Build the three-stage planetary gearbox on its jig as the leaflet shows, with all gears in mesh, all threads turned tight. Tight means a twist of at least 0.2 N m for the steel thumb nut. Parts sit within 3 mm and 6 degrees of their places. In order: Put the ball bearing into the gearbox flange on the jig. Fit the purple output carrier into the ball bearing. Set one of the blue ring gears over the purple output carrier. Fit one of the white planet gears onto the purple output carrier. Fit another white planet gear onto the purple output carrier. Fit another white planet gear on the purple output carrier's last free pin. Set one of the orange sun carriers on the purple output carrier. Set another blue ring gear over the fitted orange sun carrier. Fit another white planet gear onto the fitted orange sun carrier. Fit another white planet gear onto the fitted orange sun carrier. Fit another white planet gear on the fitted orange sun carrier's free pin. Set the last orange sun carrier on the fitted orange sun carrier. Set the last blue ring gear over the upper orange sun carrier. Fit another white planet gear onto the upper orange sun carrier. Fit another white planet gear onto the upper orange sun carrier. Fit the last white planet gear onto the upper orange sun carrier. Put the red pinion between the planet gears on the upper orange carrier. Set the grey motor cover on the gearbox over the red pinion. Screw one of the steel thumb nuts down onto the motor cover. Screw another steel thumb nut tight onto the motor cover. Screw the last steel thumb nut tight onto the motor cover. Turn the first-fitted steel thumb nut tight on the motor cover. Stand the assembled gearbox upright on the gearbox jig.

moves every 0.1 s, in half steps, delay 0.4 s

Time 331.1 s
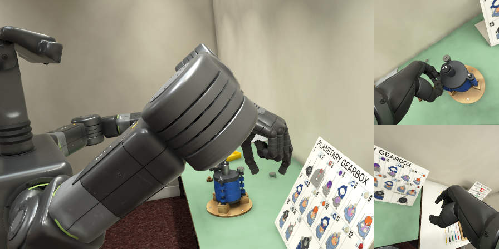C515 R532570422500600500595500468022t515522624i515572626m506544574r490540566l478539559e503524351 L512624573500600501405500468017t516470624i524439625m505438625r490457556l478458551e411575561

Lt497476491i498512496
Lm500512494
L499494499500502500500t497477491
L499494499500512500500
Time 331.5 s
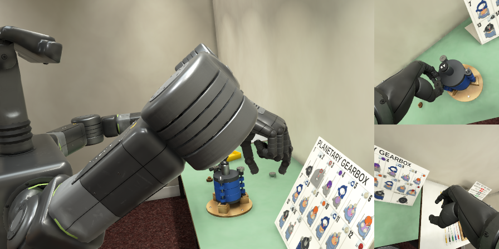C515 R532570422500600500595500468022t515522624i515572626m506544574r490540566l478539559e503524351 L512624573500600501402500480017t516470624i524439625m505438625r490457556l478458551e411575561

L499496499500522500500
L499494499500518500500
hold
Lt496475490
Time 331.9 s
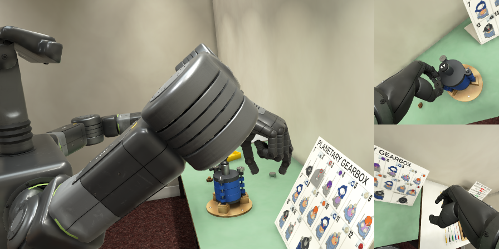C515 R532570422500600500595500468022t515522624i515572626m506544574r490540566l478539559e503524351 L512624573500600501402500482017t516470624i524439625m505438625r490457556l478458551e411575561

hold
hold
L499494499500512500500
L499494499500522500500
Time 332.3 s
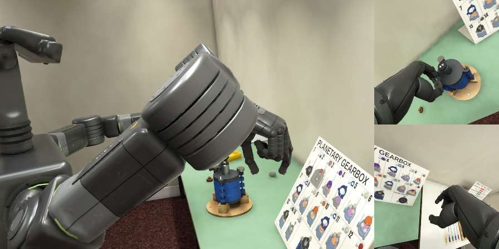C515 R532570422500600500595500468022t515522624i515572626m506544574r490540566l478539559e503524351 L512624573500600500400500491017t516470624i524439625m505438625r490457556l478458551e411575561

L499494499500518500500
hold
hold
hold
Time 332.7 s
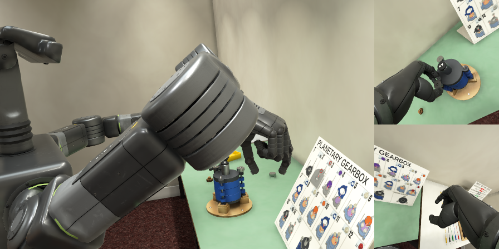C515 R532570422500600500595500468022t515522624i515572626m506544574r490540566l478539559e503524351 L512624573500600500400500496017t515470624i524439625m505437625r490457556l478458551e411576561

L499496499500512500500
L499496499500522500500
L499496499500520500500
L500494497
hold
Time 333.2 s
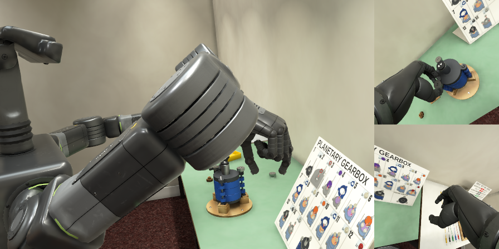C515 R532570422500600500595500468022t515522624i515572626m506544574r490540566l478539559e503524351 L512624573500600500400500501017t515470624i524439625m505437625r490457556l478458551e412576561

hold
L499496499501514499500
L499494499501526499500
L499494499500522500500
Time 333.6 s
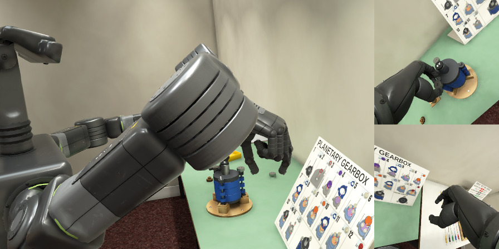C515 R532570422500600500595500468022t515522624i515572626m506544574r490540566l478539559e503524351 L512624573500600500401500512017t515470624i524439625m505437625r490457556l478458551e414577560

hold
hold
hold
Lt498487496i499506498m501507497
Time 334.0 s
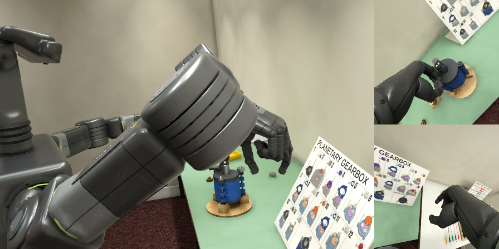C515 R532570422500600500595500468022t515522624i515572626m506544574r490540566l478539559e503524351 L512624573500600500402500520017t515470624i524439625m505437625r490457556l478458551e415578560

Lt500501500i500501500m500501500
Li500499500m500499500
Lt499501500i500498500m499498500
Lt499501500i500498500m500497500
L500498497t499501500i500497500m500497500
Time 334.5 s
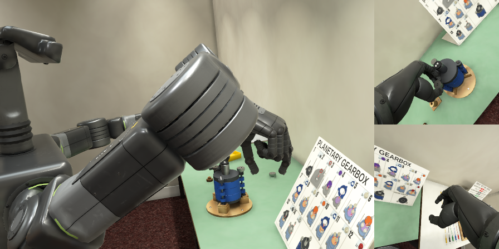C515 R532570422500600500595500468022t515522624i515572626m506544574r490540566l478539559e503524351 L512624573500600500403500524017t515470624i524439625m505437625r490457556l478458551e416578560

Lt500505500i500493500m500494500r500501504l500501503
Lt500506500m501495500
Lr500502507l501502506
L497498497t500501500r500501504l500501504
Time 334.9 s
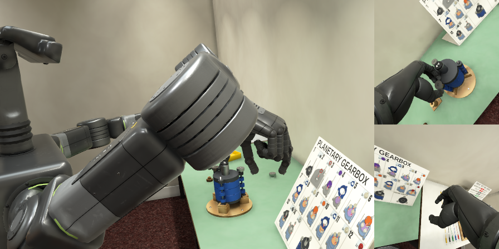C515 R532570422500600500595500468022t515522624i515572626m506544574r490540566l478539559e503524351 L512623573500600500403500524022t515473624i524437625m505435625r490457556l478458551e416578560

Lt500499500r500500502l500500503
Lt500498500r500500502l500500502
Lr500500502
Li500499500
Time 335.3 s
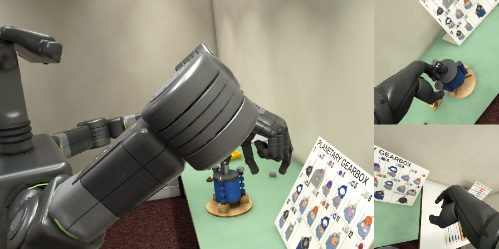C515 R532570422500600500595500468022t515522624i515572626m506544574r490540566l478539559e503524351 L513623573500600500403500524034t515479624i524430625m506429626r490459560l478460554e416578560

Lr500500502l501500501
hold
hold
Lr500501501l500501501
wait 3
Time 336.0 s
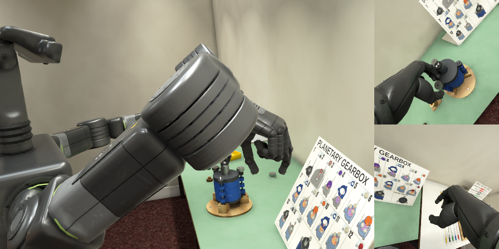C515 R532570422500600500595500468022t515522624i515572626m506544574r490540566l478539559e503524351 L512624573500600500403500524033t515477624i524429625m506429626r490459566l479460559e416578560

hold
L500498497
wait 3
L499498499500496500500m500501500
L499498499500490500500t500495500i499503500m500503499r500500499l501500499
L499498499500474500500t501491498i499505499m500505498r500500497l501500497
L499496499500458500500t501489498i499506499m500506498e479484508
L499496499500438500500t501491498i500505499m500505499r500500497l501500497
L500494497501426499500t501492499r500500497l501499497
